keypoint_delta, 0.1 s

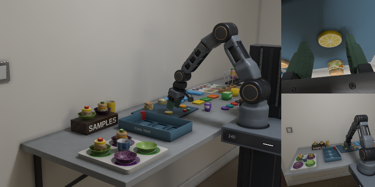R 185 551 2030, -23 95 18, -61 0 -79, 53. Base. Camera 609, 0 23 97, 100 -1 0

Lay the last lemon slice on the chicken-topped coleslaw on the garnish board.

R494502505501500499501500499 B500500500
